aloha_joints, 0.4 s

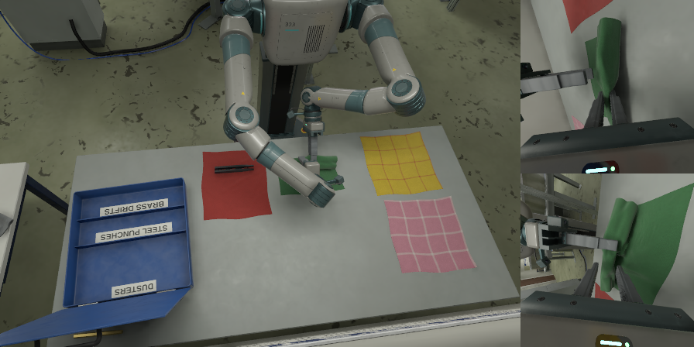R joints 84 8 -103 58 130 -107 -39, 539 -38 957, -76 0 -65, 65 0 -76, 43. L joints 96 4 -127 133 37 -94 51, 512 16 927, 70 0 -71, -71 0 -70, 14. Torso joints 752. Base. Camera 1103 -310 2045, -45 9 -89, 12 99 4
[1.675, 0.068, -2.218, 2.326, 0.638, -1.636, 0.894, 0.11, 1.468, 0.142, -1.806, 1.014, 2.270, -1.867, -0.678, 0.33, 0.752, 0.000, 0.000, 0.000]

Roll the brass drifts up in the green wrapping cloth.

[1.720, 0.132, -2.157, 2.290, 0.787, -1.463, 0.781, 0.07, 1.603, 0.386, -1.804, 1.475, 2.089, -1.618, -0.528, 0.37, 0.753, 0.000, 0.000, 0.000]
